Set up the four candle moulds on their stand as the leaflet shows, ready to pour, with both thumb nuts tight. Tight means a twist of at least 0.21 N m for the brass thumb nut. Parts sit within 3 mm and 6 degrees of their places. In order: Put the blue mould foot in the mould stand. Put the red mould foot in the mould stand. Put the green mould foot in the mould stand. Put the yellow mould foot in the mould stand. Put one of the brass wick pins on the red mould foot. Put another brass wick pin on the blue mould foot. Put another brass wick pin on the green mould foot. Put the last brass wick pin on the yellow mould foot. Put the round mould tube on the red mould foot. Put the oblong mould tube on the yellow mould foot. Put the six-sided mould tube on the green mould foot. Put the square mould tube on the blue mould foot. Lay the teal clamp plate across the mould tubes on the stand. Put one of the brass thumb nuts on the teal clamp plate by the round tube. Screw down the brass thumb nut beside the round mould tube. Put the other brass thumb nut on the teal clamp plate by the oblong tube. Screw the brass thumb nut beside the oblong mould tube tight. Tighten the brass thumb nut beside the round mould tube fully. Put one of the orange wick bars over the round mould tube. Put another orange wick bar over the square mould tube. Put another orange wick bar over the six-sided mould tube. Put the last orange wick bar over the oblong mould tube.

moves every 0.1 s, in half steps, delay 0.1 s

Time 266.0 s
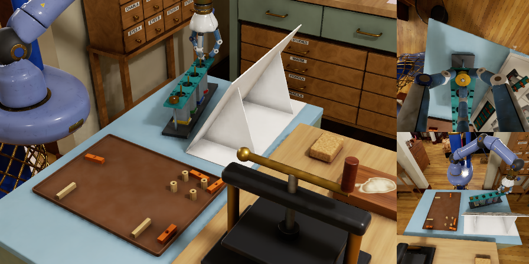C533 R502683635500600500559500419034t500475646i520510646m477514647e422604629

R500498502500552500500i500501500
R500500500
R500500498500504500500
Rt500499500i502501500
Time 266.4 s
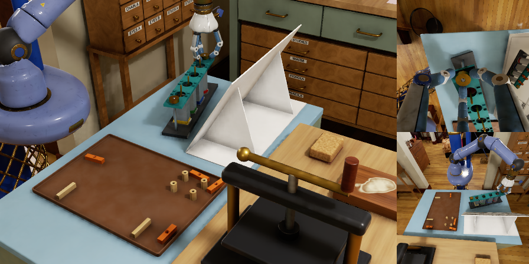C533 R502683635500600500539500408035t500474646i521511646m477513647e422605630

Rt500501500i499500500m501499500
Rt500506500i494497500m506496500
R500500500500502500500t500512500i490495500m511494500
R500500500500512500500t500507500i495498500m507496499e497506510
R498500500500524500500t500504497i492495495m507496496
